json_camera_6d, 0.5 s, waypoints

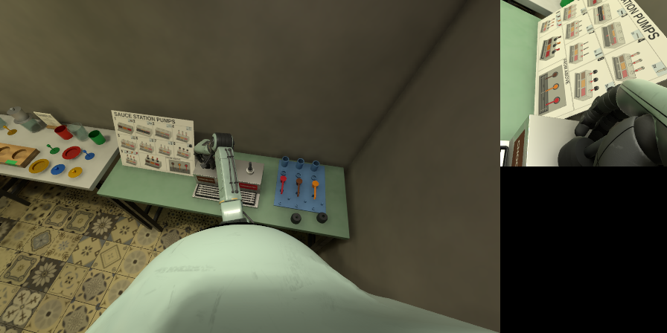R -206 -19 991, 1 55 84, -74 -55 37, 51, tips 19 21 148, 31 91 150, 8 91 150, -14 48 80. Base. Head -8 56. Camera 945, 0 -56 -83
{"arm": {"position": [-0.206, -0.019, 0.991], "rotation": [-0.669, 0.625, -0.403, -0.743, -0.554, 0.375], "gripper": 0.051, "thumb": [0.019, 0.021, 0.148], "index": [0.031, 0.091, 0.150], "middle": [0.008, 0.091, 0.150], "ring": [-0.014, 0.048, 0.080]}, "base": [0.000, 0.000, 0.000], "head": [-0.141, 0.977]}

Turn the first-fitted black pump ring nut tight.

{"arm": {"position": [-0.205, -0.019, 0.992], "rotation": [-0.128, 0.822, -0.554, -0.992, -0.106, 0.072], "gripper": 0.043, "thumb": [0.019, 0.025, 0.148], "index": [0.031, 0.087, 0.150], "middle": [0.008, 0.087, 0.150], "ring": [-0.014, 0.048, 0.080]}, "base": [0.000, 0.000, 0.000], "head": [-0.141, 0.977]}
